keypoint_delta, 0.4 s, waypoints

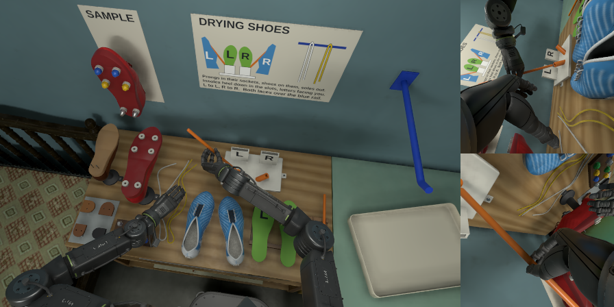R -60 978 525, -9 13 99, -78 61 -15, 6, tips 13 26 105, 18 45 106, 3 46 104, -10 42 103, -23 42 92. L -208 1052 366, -1 77 64, -81 37 -45, 81, tips 13 10 103, 18 -89 104, 3 -89 105, -11 -90 102, -24 -88 86. Base. Camera 1953, 0 88 47, 100 -1 0

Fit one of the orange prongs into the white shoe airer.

R509514499495504500505496501t501517494i500495498m500499500r500497499 L500500500500500500500500500 B500500500
